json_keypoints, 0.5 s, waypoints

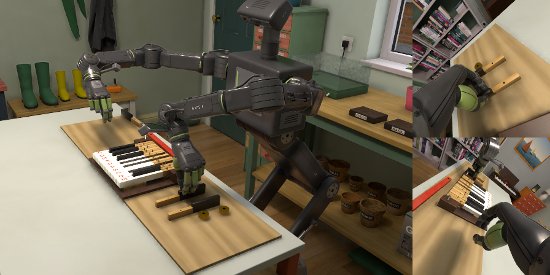R 541 -239 119, 1 20 -98, 11 97 20, 19, tips 15 30 124, 24 63 125, 7 64 125, -10 40 66, -22 39 59. L 490 224 45, -1 0 -100, -1 -100 0, 7, tips 16 -35 124, 24 -58 125, 6 -58 125, -10 -40 61, -21 -40 56. Base. Camera 1068 1142 675, -53 -75 -40, -83 56 4
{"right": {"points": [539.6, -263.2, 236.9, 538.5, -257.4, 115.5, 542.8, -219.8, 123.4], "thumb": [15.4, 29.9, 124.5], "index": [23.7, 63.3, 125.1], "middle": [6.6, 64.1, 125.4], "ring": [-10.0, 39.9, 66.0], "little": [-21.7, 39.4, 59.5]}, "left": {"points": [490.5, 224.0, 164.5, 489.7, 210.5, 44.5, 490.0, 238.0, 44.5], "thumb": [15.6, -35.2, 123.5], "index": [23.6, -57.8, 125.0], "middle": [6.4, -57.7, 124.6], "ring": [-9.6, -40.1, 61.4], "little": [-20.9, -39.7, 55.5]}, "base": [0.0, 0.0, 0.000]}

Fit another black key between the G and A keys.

{"right": {"points": [539.8, -263.3, 236.8, 538.6, -257.6, 115.4, 543.0, -219.7, 123.3], "thumb": [15.5, 29.8, 124.5], "index": [23.7, 62.9, 125.1], "middle": [6.5, 63.4, 125.4], "ring": [-10.1, 39.9, 65.6], "little": [-21.0, 39.4, 58.8]}, "left": {"points": [490.9, 224.3, 178.8, 490.2, 214.5, 58.8, 490.4, 234.5, 58.8], "thumb": [17.0, -46.7, 119.9], "index": [22.5, -51.7, 123.0], "middle": [6.0, -52.0, 122.0], "ring": [-9.5, -41.0, 56.7], "little": [-21.2, -40.8, 52.1]}, "base": [0.0, -0.1, 0.000]}
